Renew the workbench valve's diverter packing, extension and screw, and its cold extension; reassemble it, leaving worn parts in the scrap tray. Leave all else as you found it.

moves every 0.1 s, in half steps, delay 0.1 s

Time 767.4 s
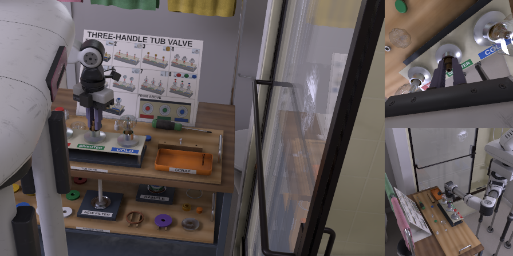C531 R440686555500600500589500454015e350619541

R500458500
R500446500
R503444501
R515438499
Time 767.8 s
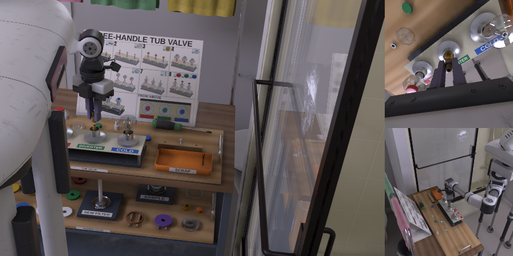C531 R440677555500600500589500454015e350615540

R534436497
R564460493
R590488493
R604504494e596500542
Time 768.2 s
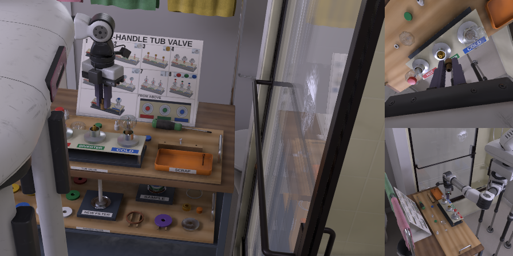C531 R450667554500600500589500454015e357609542

R606510493e599508538
R603510492502500499500
R603510492
R605510491
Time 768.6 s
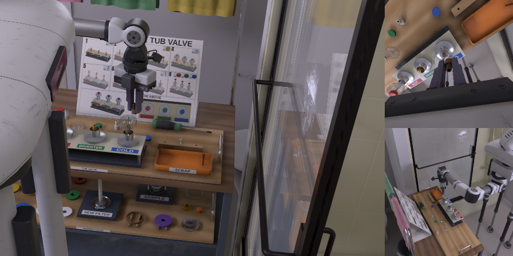C531 R472669552499600500589500454015e379609550

R604512494
R599522493
R593536494
R575560494
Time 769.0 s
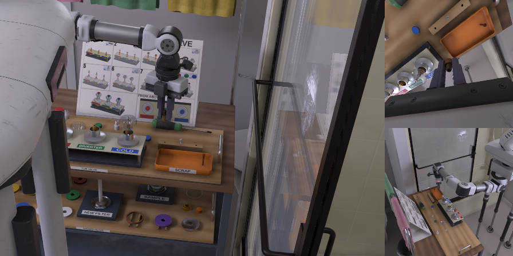C531 R494673550499600500589500454015e401611552

R555580495
R530592498
R512592501
R501574502
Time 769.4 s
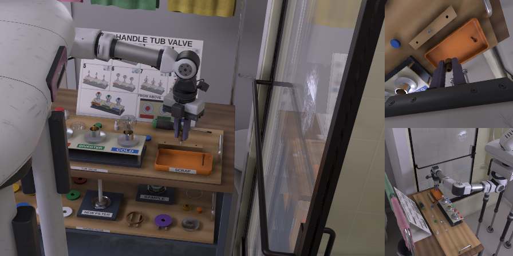C531 R505690549499600500589501454015e414619553

R500550500
R500526500
hold
hold
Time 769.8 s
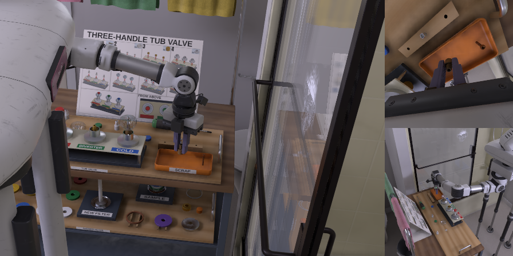C531 R505700549500600500589500454015e415625553

hold
hold
R499520498
R497538499
R497538499
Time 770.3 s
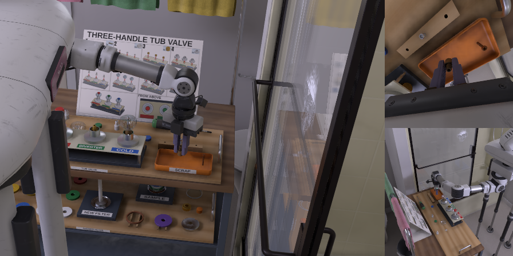C531 R505703549500600500589500454015e415626553

R500526500
R502514499
hold
hold
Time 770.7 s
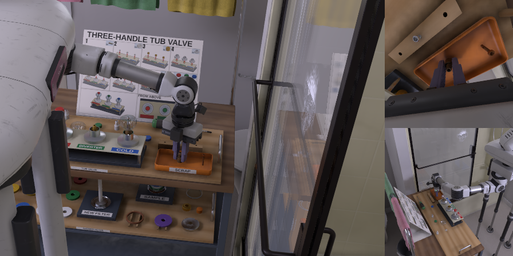C531 R504707549500600500589500454015e416629553

R498502501500500500510
hold
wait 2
R500500500
hold
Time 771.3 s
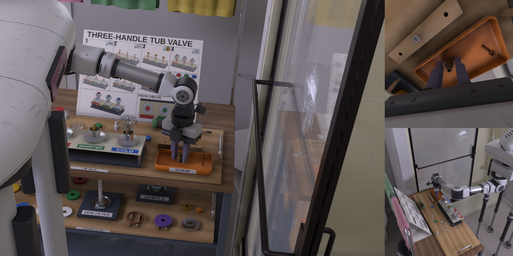C531 R504708549500600500589500454025e415629553

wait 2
R500474500
R500446500
R500420500
R497404499
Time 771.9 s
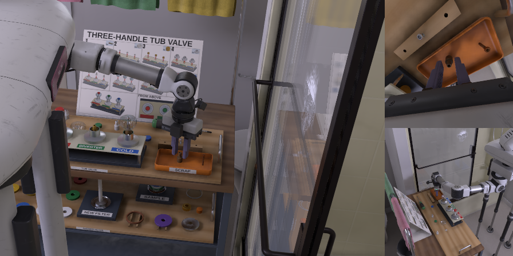C531 R504702549500600500589500454025e415626553

R489398501
R476402501500500500505e471456496
R450416502
R427434505500500500509
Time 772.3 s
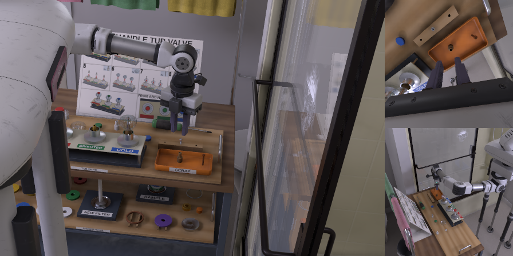C531 R501678549500600500589500454027e407613552

R408456507
R399476507498500501504
R395486509
R395488509498500501505
